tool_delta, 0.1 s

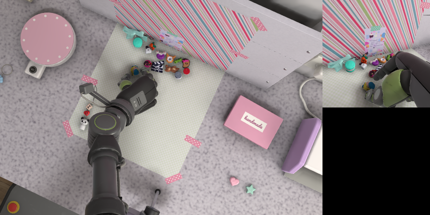R -62 887 160, -23 82 52, 93 3 36, 14, tips 16 30 113, 18 71 113, 6 50 71, -12 46 64, -26 44 58. Camera 1673, 0 100 9, 100 0 0

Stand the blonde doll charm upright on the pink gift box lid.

R501504509508501507501t500500500i500500500m500500500r500500500l500500500
